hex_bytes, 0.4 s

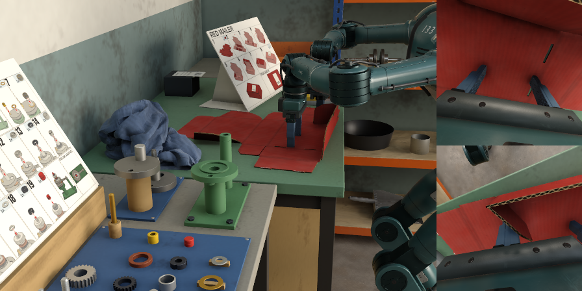R 301 501 1589, 0 100 1, -34 1 -94, 0. L 201 508 1439, 0 100 0, -32 0 -95, 88. Base. Camera 523, -1 34 94, 100 3 0

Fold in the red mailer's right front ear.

8E799F7F97F37FC7E8FFF800800800800800800339800800800
